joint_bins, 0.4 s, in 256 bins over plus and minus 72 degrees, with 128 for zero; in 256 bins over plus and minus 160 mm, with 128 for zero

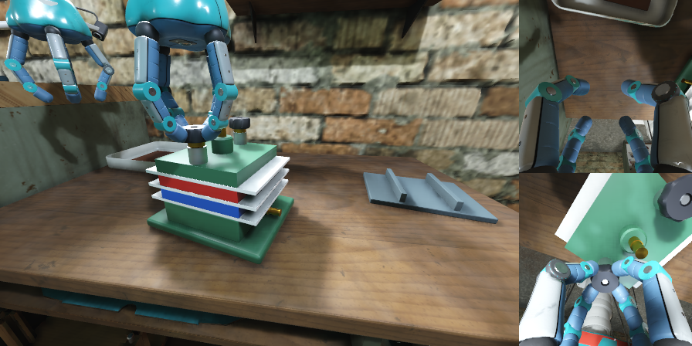R joints 104 6 -63 79 92 -99 -154, 366 120 139, -1 0 -100, -35 -94 0, 24, tips 0 -19 122, 18 0 122, 0 19 122, -19 0 123. L joints 96 85 -75 106 -74 92 1, 454 367 171, -1 0 -100, 76 -66 -1, 49, tips 0 31 123, 31 0 123, 0 -31 123, -32 0 123. Torso joints 268. Base. Head 10 22. Camera 171 16 172, 91 16 -37, 18 -98 0

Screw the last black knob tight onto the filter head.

130 129 126 128 130 130 172 16 128 130 127 126 128 127 128 126 126 130 128 127 128 128 128 128 128 128 128 99 128 128 128 128 128 128 128 128 128 128 128 128 126 128 128 128 128 128
